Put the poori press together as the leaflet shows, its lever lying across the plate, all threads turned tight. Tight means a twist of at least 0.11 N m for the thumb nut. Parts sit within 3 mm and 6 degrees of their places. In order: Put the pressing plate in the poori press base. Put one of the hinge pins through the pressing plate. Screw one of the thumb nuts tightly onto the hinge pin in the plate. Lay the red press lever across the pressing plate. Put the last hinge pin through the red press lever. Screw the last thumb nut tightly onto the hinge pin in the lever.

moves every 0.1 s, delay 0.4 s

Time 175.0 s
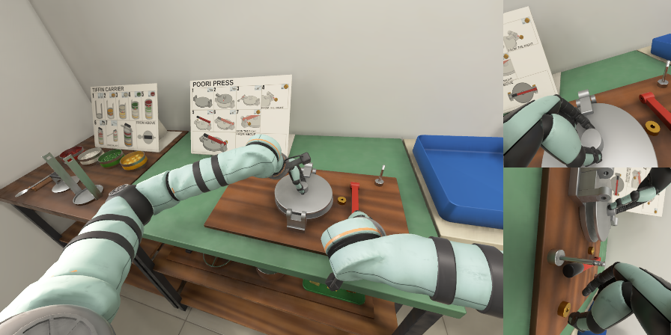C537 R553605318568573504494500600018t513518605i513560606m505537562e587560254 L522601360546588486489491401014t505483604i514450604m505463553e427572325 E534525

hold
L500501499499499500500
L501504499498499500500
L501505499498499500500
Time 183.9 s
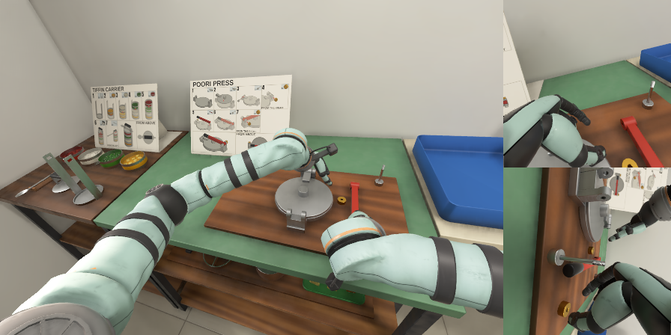C537 R553605318568573504494500600018t513518605i513560606m505537562e587560255 L543601366552584484484491402022t512483604i513434605m506464558e443576327 E534525

L529508501t500497500i500504500
L512503499t500492499i501509499m500500498
Lt500500501i500499500m500500501
Lt500502500i500497500m500500501
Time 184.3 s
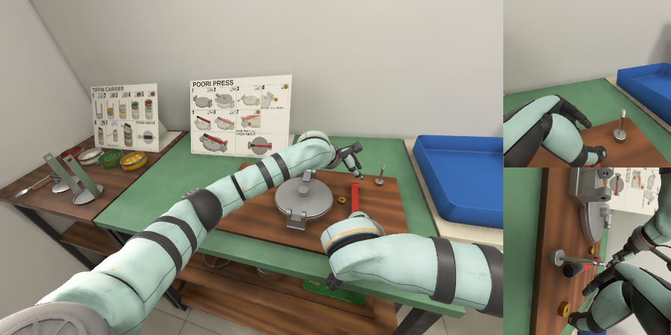C537 R552605318568573504494500600018t513518605i513560606m505537562e587560255 L563602370563575481473497404020t513483604i513439605m506463562e462579325 E534525

hold
Lt500502500
L502500498
L508508496501500499500
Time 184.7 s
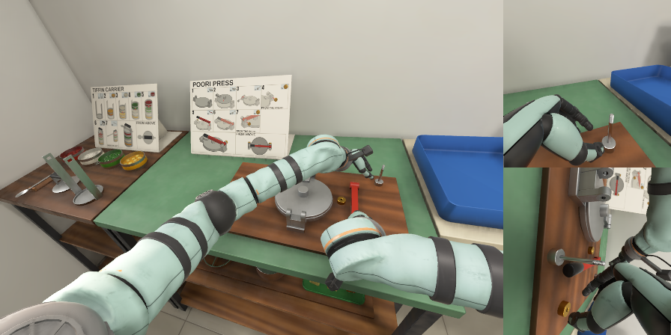C537 R552605318568573504494500600018t513518605i513560606m505537562e587560255 L571605370565573480472499404014t513479604i513442605m506463562e469580323 E534525

L513515493t500499500i500501500
L514515493t500495499i500504499m500500499
L512511495t500498500i500501500m499500500
L506506496t500496500i500504500
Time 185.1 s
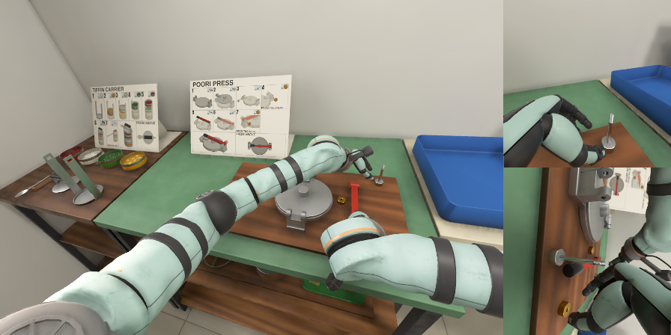C537 R552605318568573504494500600018t513518605i513560606m505537562e587560255 L572606370565573481472500404018t512482604i513440605m506463563e469580323 E534525

hold
Lt500497500i500504500
Lt500496500i500504500
Li500504500
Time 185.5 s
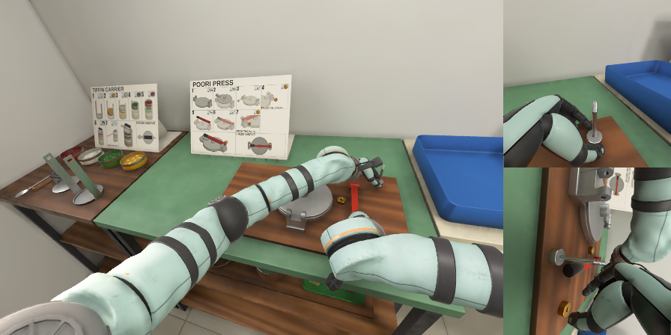C537 R552605318568573504494500600018t513518605i513560606m505537562e587560255 L577612369566573481472500404014t513479604i513442605m505463562e475582320 E534525

Lt500498500i500502500
Lt500492498i501507498m501500498
Lt501487496i502513496m501500497
Lt500492498i501507498
Lt500495498i501505498m500500497
hold
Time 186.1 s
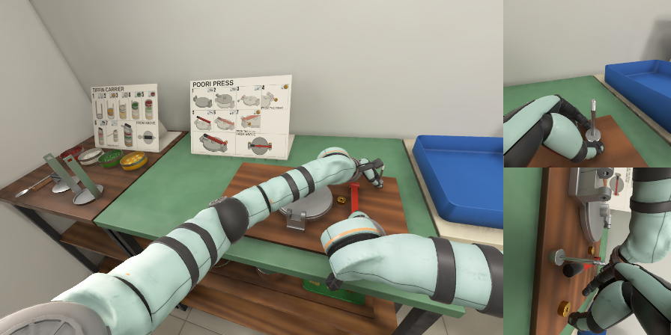C537 R552605318568573504494500600018t513518605i513560606m505537562e587560255 L577612368566573481472500404010t513477605i513445606m505463562e475582320 E534525

Lm500500497
Lt500495499i500505499
L499496499500500501500
L493481501501500504500m500500498
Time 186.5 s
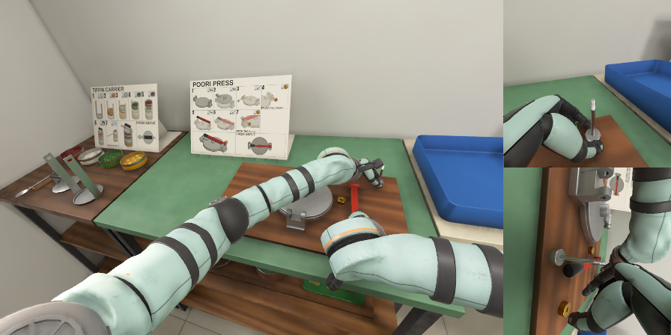C537 R552605318568573504494500600018t513518605i513560606m505537562e587560255 L577612368566573481472500404009t513476604i513446605m506463559e475582320 E534525

L486464503502500509500
L477456505503501518500t500492498i501508498m500500498
L471455508504502525500t500491498i501510498m500499498
L466459510505503528500t501489497i502511497
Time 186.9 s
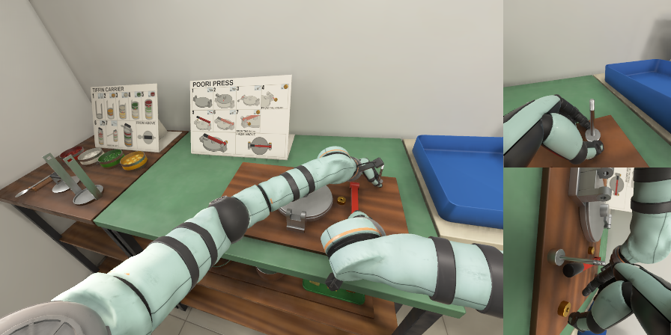C537 R552605318568573504494500600018t513518605i513560606m505537562e587560255 L577611369564574481472500404009t513476604i513446605m506463556e475582320 E534525

L462465512506503530500t502488497i502512496e506459506
L458471513506503530500t502486496i502514495
L455477513505503530500t502485496
L453487514505503530500
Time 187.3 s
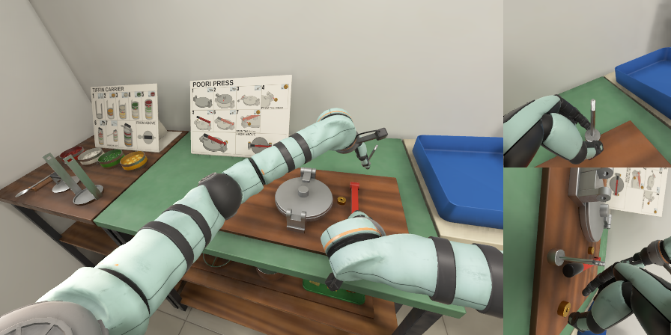C537 R552605318568573504494500600018t513518605i513560606m505537562e587560255 L565594372541590485471497404009t512476604i513446605m506463554e473570325 E534525

L452495514506504529500t501485495
L452504514507504529500
L454513513506505530500
L456522513506505530500
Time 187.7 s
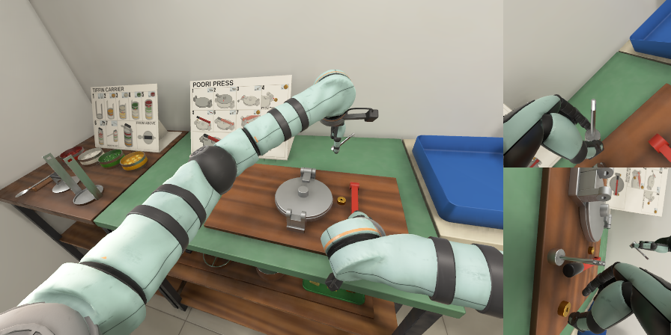C537 R552605318568573504494500600018t513518605i513560606m505537562e587560255 L545584379497600492469492405008t513475604i513447605m506462553e473556327 E534525

L461529511507505529500
L469534508506505525500
L476535505505504521500
L485529502503502513500t501488497i502512496m500500499
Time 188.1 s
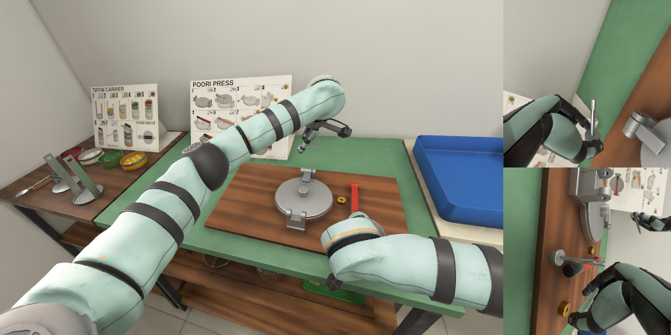C537 R552605318568573504494500600018t513518605i513560606m505537562e587560255 L524588386455589503467487407008t513475604i513447605m506462553e470554328 E534525

L493520500t501487496i502513495
L497509498t501488497i502512496
Lt500493498i501507498
L499498498t500494499i501505499
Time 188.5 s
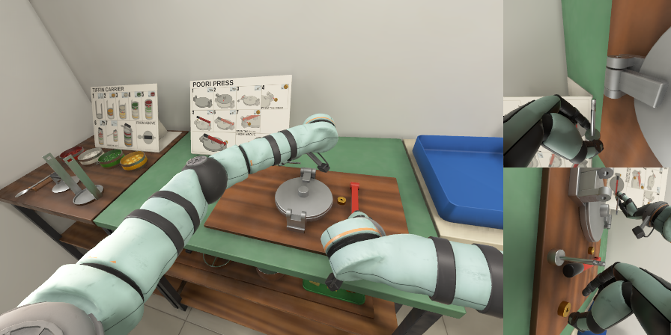C537 R552605318568573504494500600018t513518605i513560606m505537562e587560255 L510603390428568514466483408008t513475604i513447605m506462553e468562328 E534525

Lm500500501
L500498498
L501498497499501497500
L501498495499501495500
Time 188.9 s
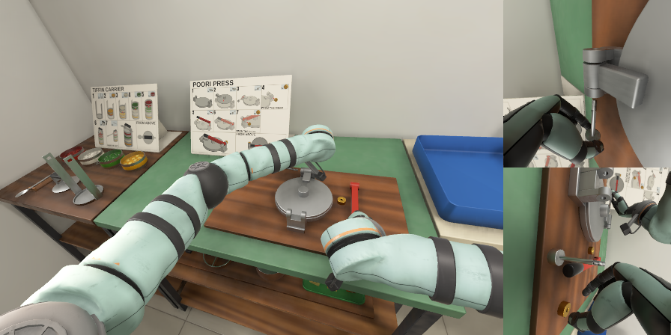C537 R552605318568573504494500600018t513518605i513560606m505537562e587560255 L509607391427567514466482408009t513476604i513446605m506462552e467565328 E534525

L501498495e499497501
L502498497500500499500
L503497498
L503498497
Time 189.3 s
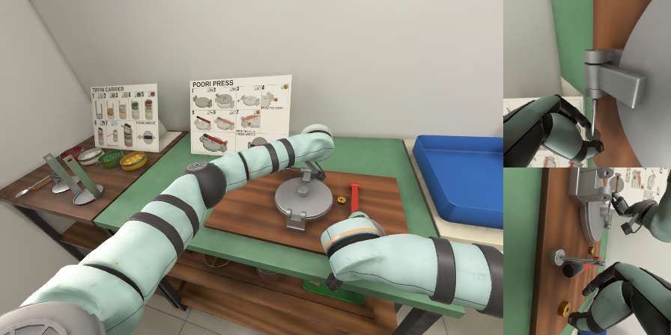C537 R552605318568573504494500600018t513518605i513560606m505537562e587560255 L509607390429569514465483408009t513476604i513446605m506462553e467565328 E534525

hold
hold
hold
hold
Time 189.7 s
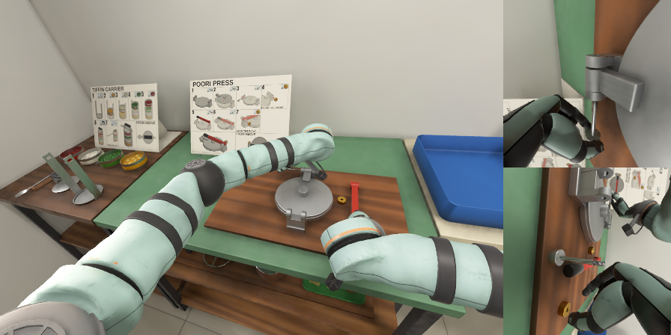C537 R552605318568573504494500600018t513518605i513560606m505537562e587560255 L510607390431571514464483408009t513476604i513446605m506462553e466564328 E534525

L501497498
L502497498500499501500
L503497497
L504498496
L505498496
L506498496
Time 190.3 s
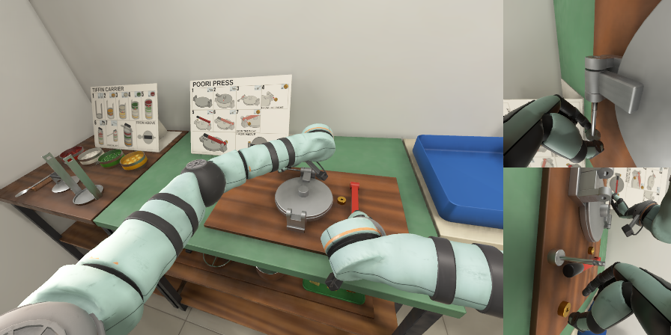C537 R552605318568573504494500600018t513518605i513560606m505537562e587560255 L511607389431571514464483408009t513476604i513446605m506462553e466564328 E534525

L507497496
L507497495
hold
hold
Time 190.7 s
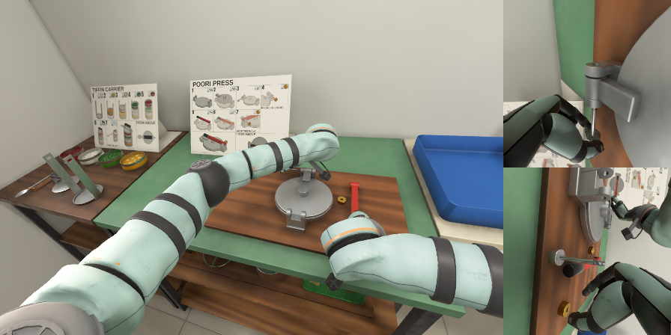C537 R552605318568573504494500600018t513518605i513560606m505537562e587560255 L512607389430570513465483408009t513476604i513446605m506462553e469564327 E534525

hold
hold
L503498497
L506498496
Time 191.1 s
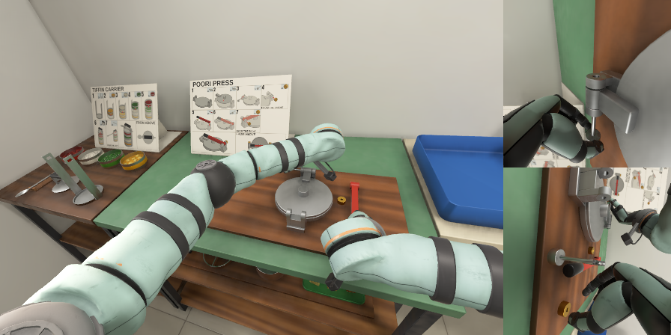C537 R552605318568573504494500600018t513518605i513560606m505537562e587560255 L515607388430570513465483408009t513476604i513446605m506462553e471564327 E534525

L507498495
L507498495
L505498496
L504498496
L504498496
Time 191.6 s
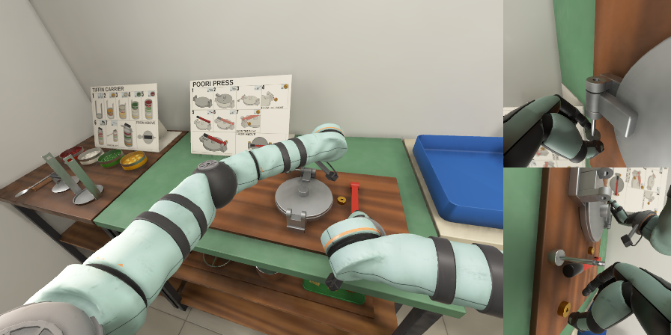C537 R552605318568573504494500600018t513518605i513560606m505537562e587560255 L516607387430570513465483408009t513476604i513446605m506462553e473564326 E534525

L504498496
L502497497
L501497498
hold
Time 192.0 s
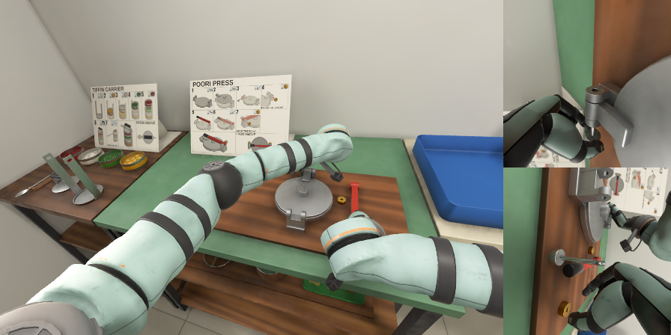C537 R552605318568573504494500600018t513518605i513560606m505537562e587560255 L519607386430570513465483408009t513476604i513446605m506462553e475564325 E534525

hold
hold
hold
L499498498
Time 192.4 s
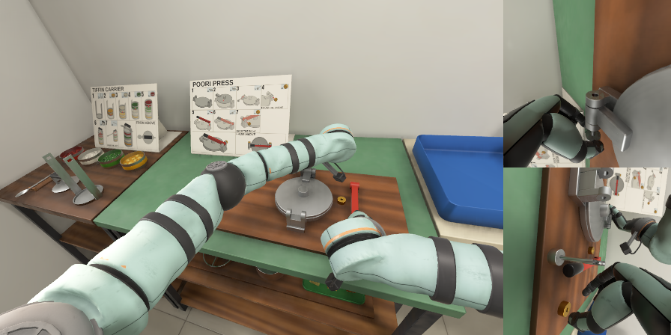C537 R552605318568573504494500600018t513518605i513560606m505537562e587560255 L520607386430570513465483408009t513476604i513446605m506462553e477564325 E534525

L498498497
hold
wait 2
L502498497
L505498496
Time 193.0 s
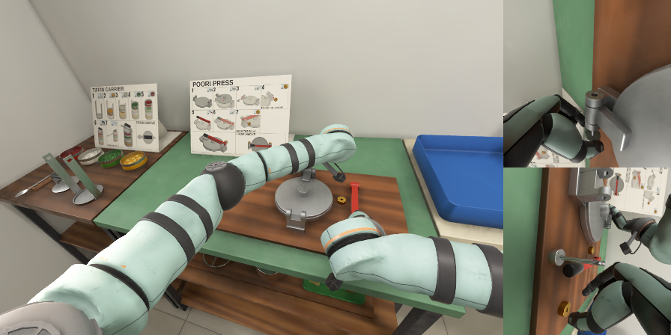C537 R552605318568573504494500600018t513518605i513560606m505537562e587560255 L520607386430570513465483408009t513476604i513446605m506462553e476564325 E534525

L506497496
L506497496
hold
hold
hold
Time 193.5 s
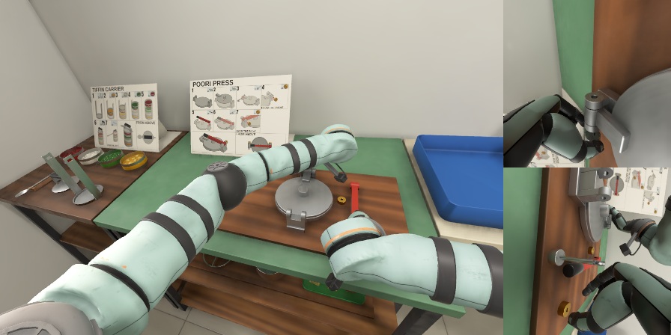C537 R552605318568573504494500600018t513518605i513560606m505537562e587560255 L521607385430570513465483408009t513476604i513446605m506462553e477564325 E534525

R508508500 Lt500497499i500503499
R515516501501499499500t500501500i500499500 Lt499500500i500501500
R516516501 Lt500501500i500499500
R513511500t500504500i500496500 L501496497500500499500t500502500i500498500
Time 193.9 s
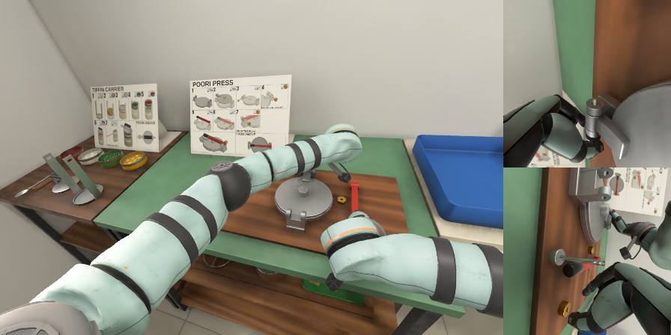C537 R552605318568573504494500600018t513518605i513560606m505537562e587560255 L523607385430570513465483408009t513476604i513446605m506462553e479564324 E534525

R506505499t500506500i500494500 L506488495501499492500t500502500i500498500
R502500499i500494500 L512480493502498485500t500503500i500497500
R500499499t500505500i500494500 L512480492502496479500t500504500i500496500m500501503
Rt500505500i500494500 L510483492502495475500m500501506
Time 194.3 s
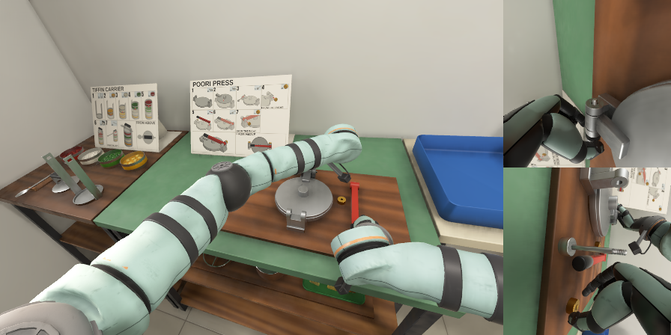C537 R557610319568573505493500600017t513519605i513560606m505537562e590563252 L523607385430570513465483408011t513477605i513445605m506462553e479564324 E534525

Rt501506498i501493498 L507484493503495474500m500501506
R500496499500501502500t501511496i502488495m500500497 L505483493503494473500m500500505e473499507
R499483500501503508500t502517494i503483493 L503483492503494473500m500500504
R497468502504505514500i503485494 L500482491503494473500
